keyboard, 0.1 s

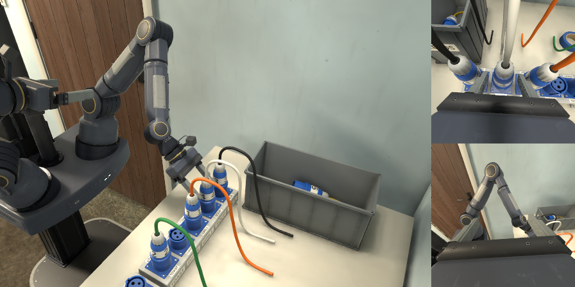R -342 387 716, 48 33 81, 87 -4 -50, 110. L -36 749 748, 62 70 -36, -51 0 -86, 66. Base. Camera 878, 0 61 79, 100 0 0

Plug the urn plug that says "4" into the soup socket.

L> a11 r10 w6
